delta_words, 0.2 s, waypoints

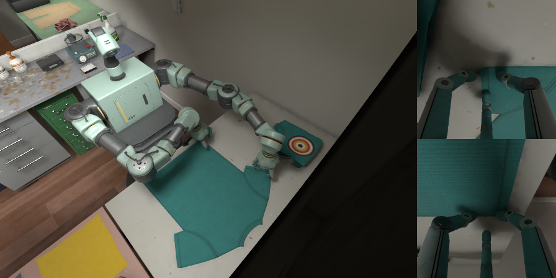R -66 881 687, 23 95 21, -25 -15 96, 41, tips 0 -28 146, 25 15 146, -25 14 147. L 213 884 505, 5 100 4, 23 3 -97, 41, tips 0 29 147, 25 -14 147, -25 -14 146. Base. Camera 901, -4 78 62, 100 6 0

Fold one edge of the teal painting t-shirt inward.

R down 3 tipaway 0 open 3t500498501i502500501m500501500 L down 2 tipaway 0 open 2t500501500i500500500m499499501 B500500500
